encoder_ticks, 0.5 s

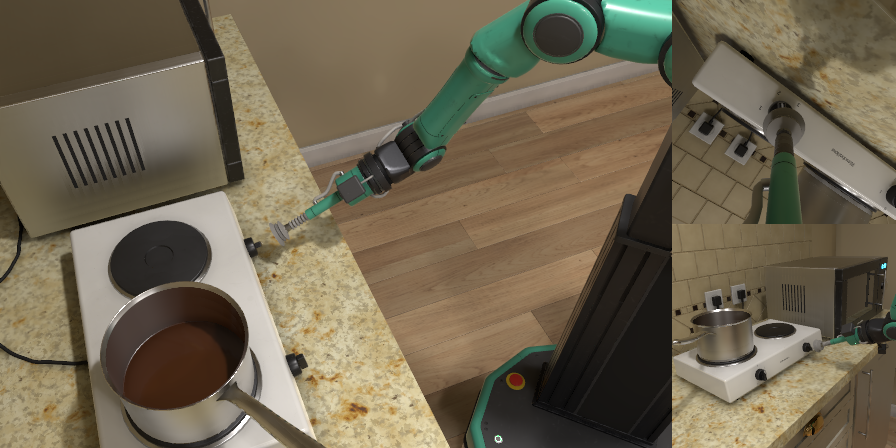R joints 90 78 1 77 -56 -49 -20, 232 -656 59, 62 -65 -43, 34 72 -60, 40. Torso joints 891. Camera 829 -272 915, -59 -27 -76, -41 91 -1
3070,2937,2056,2922,1411,1495,1823,40,891

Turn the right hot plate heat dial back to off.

3027,3052,2013,2764,1394,1564,1931,40,891
